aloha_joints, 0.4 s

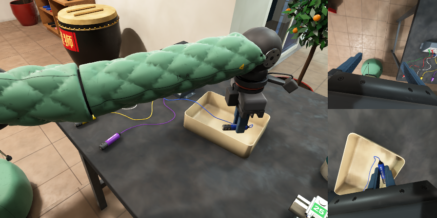R joints 68 56 -51 44 66 -92 19, 872 -858 64, 4 -3 -100, -58 -82 0, 14. L joints 100 17 -86 80 98 -98 64, 853 -67 309, 0 0 -100, 0 -100 0, 110. Torso joints 608. Camera 463 -1072 455, 47 62 -63, 80 -60 1
[1.744, 0.298, -1.506, 1.399, 1.708, -1.706, 1.117, 1.00, 1.187, 0.972, -0.896, 0.776, 1.148, -1.599, 0.328, 0.13, 0.608]

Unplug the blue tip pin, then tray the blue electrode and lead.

[1.745, 0.298, -1.505, 1.399, 1.709, -1.707, 1.117, 1.00, 1.163, 0.965, -0.933, 0.753, 1.178, -1.541, 0.324, 0.00, 0.607]
